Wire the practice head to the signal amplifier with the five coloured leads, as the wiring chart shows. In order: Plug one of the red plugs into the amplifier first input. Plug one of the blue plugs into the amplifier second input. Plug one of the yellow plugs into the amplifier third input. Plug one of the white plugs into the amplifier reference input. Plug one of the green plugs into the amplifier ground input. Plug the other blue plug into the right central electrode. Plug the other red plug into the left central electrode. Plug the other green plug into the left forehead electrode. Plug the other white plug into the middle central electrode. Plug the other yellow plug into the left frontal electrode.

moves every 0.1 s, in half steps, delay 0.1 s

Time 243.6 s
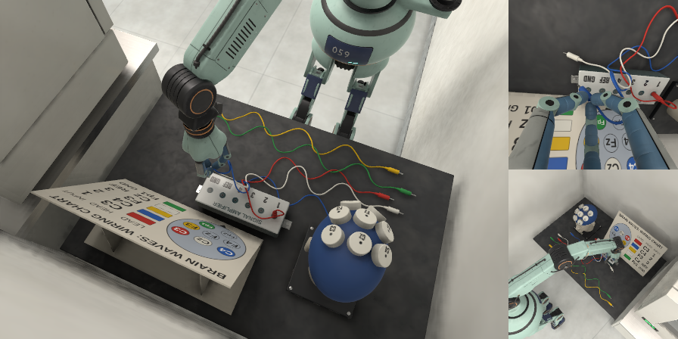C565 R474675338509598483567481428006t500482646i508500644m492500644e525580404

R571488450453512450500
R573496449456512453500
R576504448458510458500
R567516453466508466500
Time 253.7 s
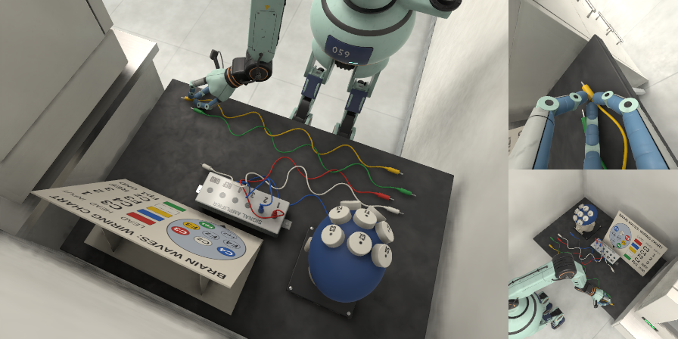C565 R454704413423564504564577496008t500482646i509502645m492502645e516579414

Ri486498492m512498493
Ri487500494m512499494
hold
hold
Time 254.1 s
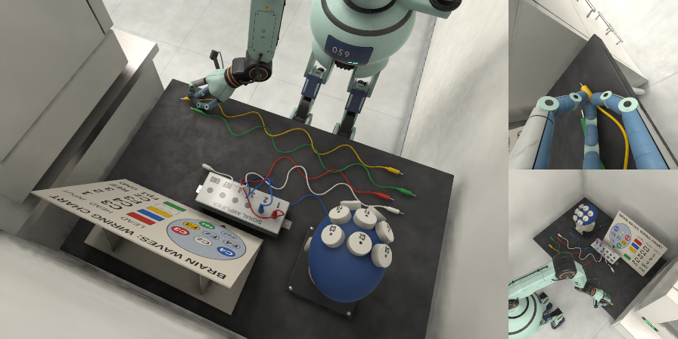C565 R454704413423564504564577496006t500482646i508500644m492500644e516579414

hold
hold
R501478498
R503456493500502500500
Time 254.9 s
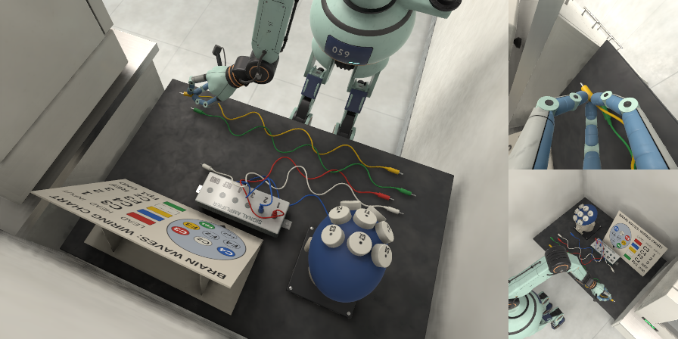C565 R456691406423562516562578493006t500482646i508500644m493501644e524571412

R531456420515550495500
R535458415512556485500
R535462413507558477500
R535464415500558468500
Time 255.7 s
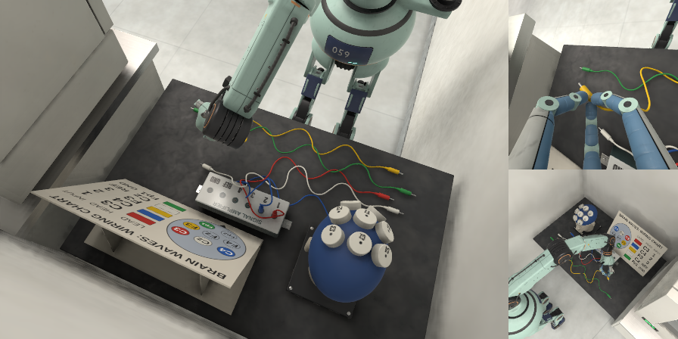C565 R471675372481580557565553446007t500482646i508501644m493501644e531584397

R525482435454532457500
R526488437450526462500
R526492437445524466500
R526494437439522470500
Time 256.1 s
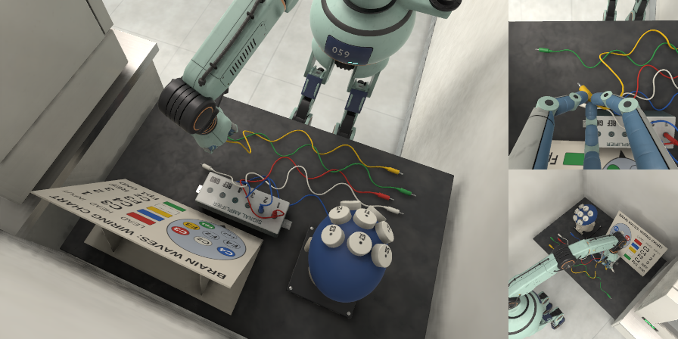C565 R478672357516595527560512421007t500482646i508501644m493501644e525588400

R527496435435518473500
R528498433435516479500
R531502430434516483500
R533508429436516488500
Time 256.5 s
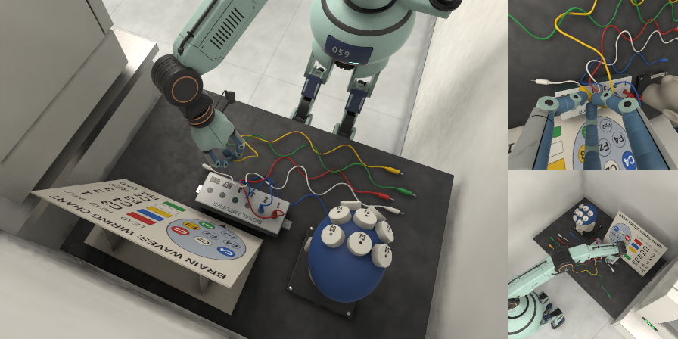C565 R485672341533592479547465419006t500482646i508500644m493501644e522580407

R531514430440514494500
R529524436449514498500
R522532448464512499500
R512540468478506500500
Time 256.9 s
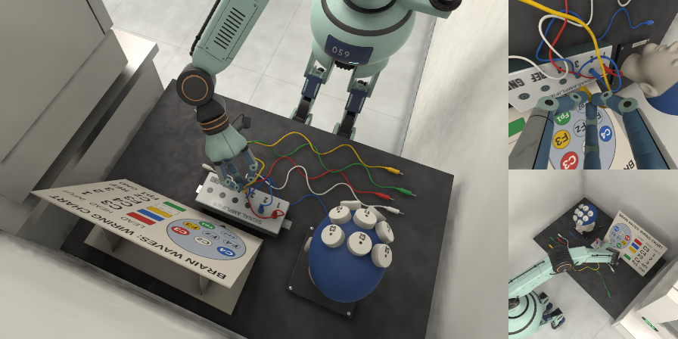C565 R491675326532575443538434435006t500482646i508500644m493501644e523576409

R504536489
R503520499
R502506501498502499500
hold
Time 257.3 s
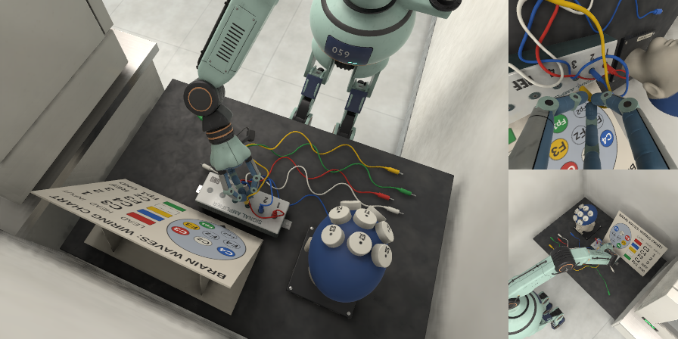C565 R492680323531572438538430439006t500482646i508500644m493501644e522580407

hold
hold
R500506500498500493500
R500512500497500486500
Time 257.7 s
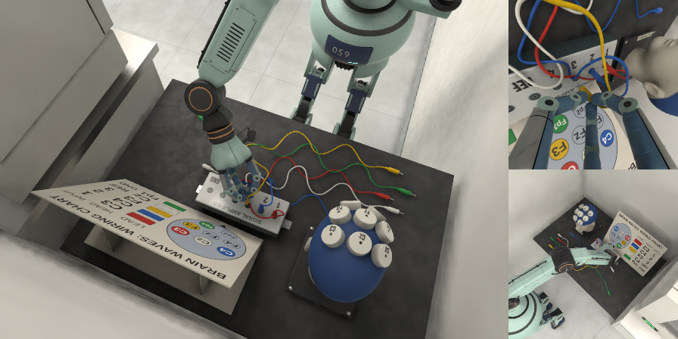C565 R492680323531571437537430439006t500482646i508500644m493501644e522580407

R499514502498500489500
R497510501
R500510500
R500508500
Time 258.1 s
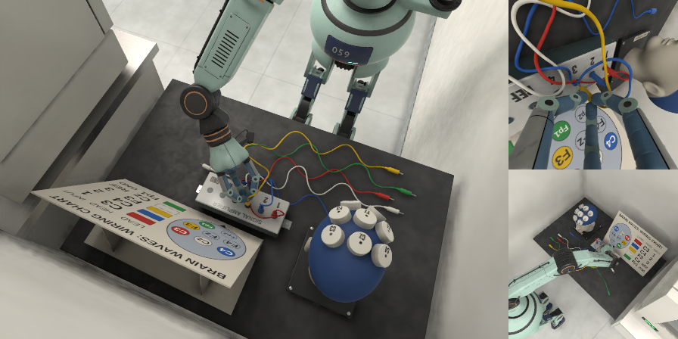C565 R492683323536568436532427440006t500482646i508500644m493501644e520585406

R500508500
R499508502
R499510502
R499510502
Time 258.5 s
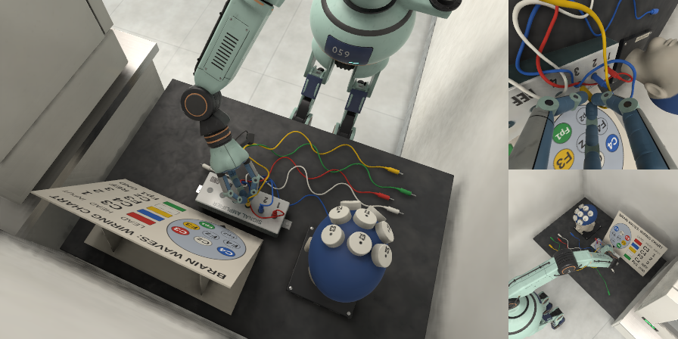C565 R492684323536568436532427440006t500482646i508501644m493501644e520586406

hold
R500508500
hold
hold
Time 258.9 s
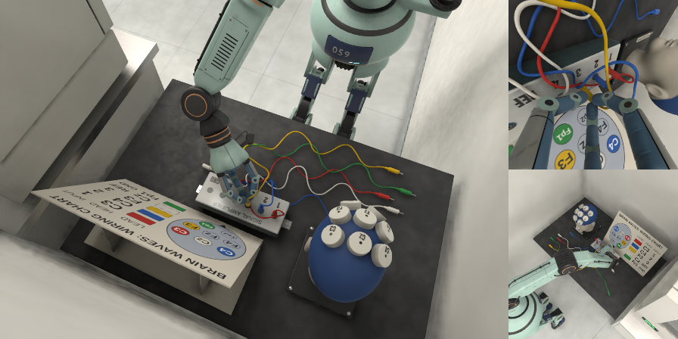C565 R492685323536568436532427440007t500482646i508502644m493502644e519586406

hold
hold
R499508502
R499516504
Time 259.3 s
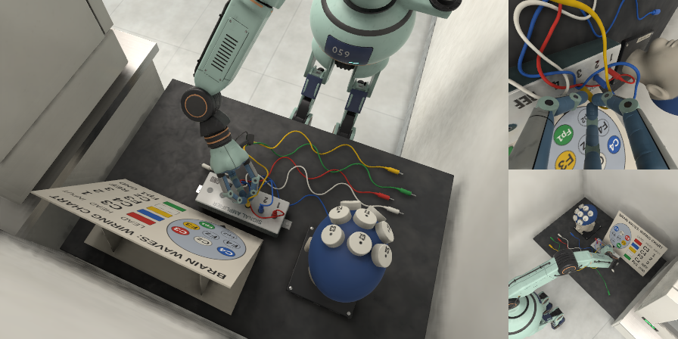C565 R492686323536568436532427440007t500482646i508502644m493502644e519587406

R499520504
R499524502
R499526502
R502526501
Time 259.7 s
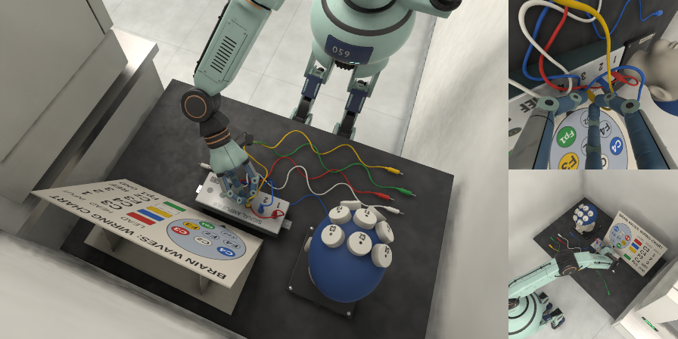C565 R491688324536567435532426441009t500483646i508507645m492506645e518588406

R502522501
hold
hold
R503518499
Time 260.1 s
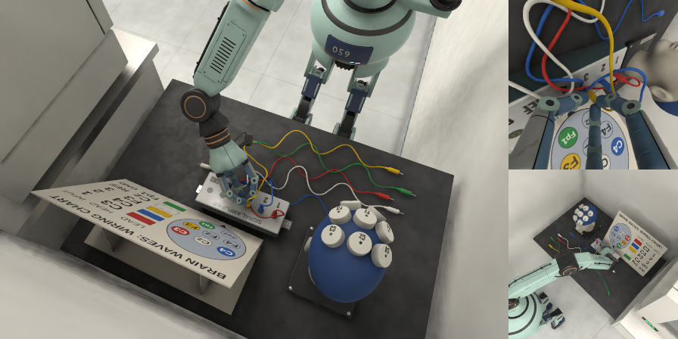C565 R491688324536567435532426441010t500484645i508509645m492508645e518589406

R503516499
hold
R503518497
hold
hold
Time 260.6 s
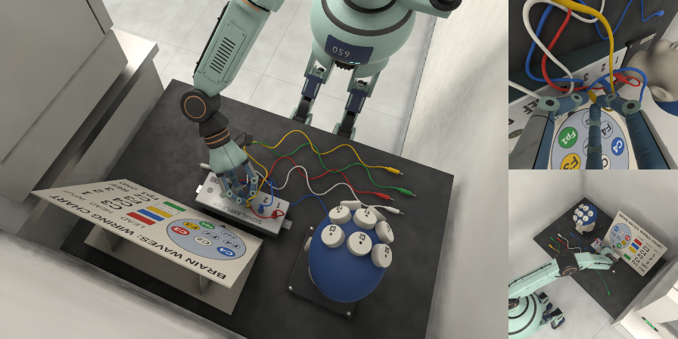C565 R491688324536567435532426441010t500484645i508509645m492508645e518589406

R504518500
hold
hold
R506518502
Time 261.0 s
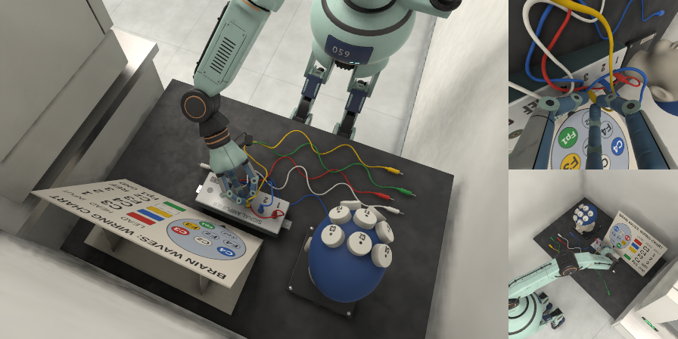C565 R491688324536567435532426441010t500484645i508509645m492508645e518589406

R506520502
R504522501
R504524501
hold
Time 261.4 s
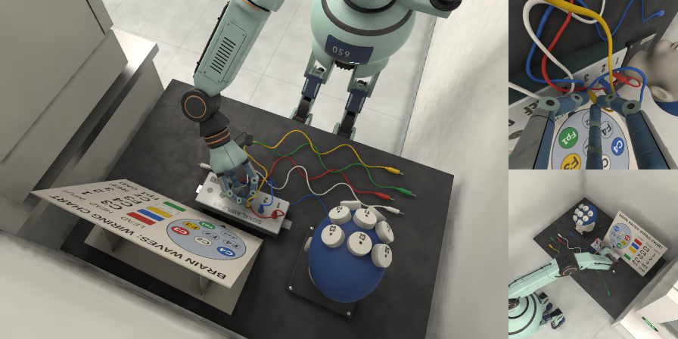C565 R491688325536567435532426441011t500485645i508509645m492509645e518589406

hold
hold
hold
hold
